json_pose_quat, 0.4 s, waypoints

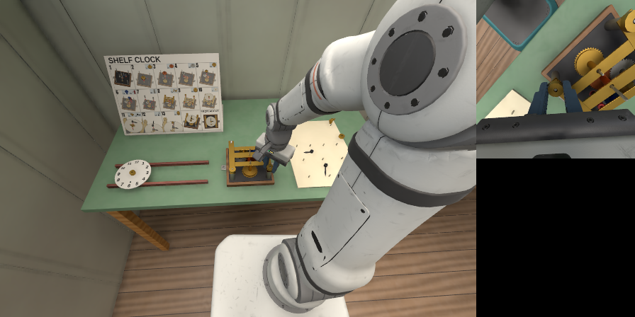R 374 41 82, 0 0 -100, 59 81 0, 23. Camera -2 151 625, 60 0 -80, 0 -100 0
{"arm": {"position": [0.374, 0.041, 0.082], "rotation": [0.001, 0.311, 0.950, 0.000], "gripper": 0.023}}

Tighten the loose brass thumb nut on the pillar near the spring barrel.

{"arm": {"position": [0.374, 0.041, 0.083], "rotation": [0.001, 0.699, 0.715, 0.000], "gripper": 0.015}}
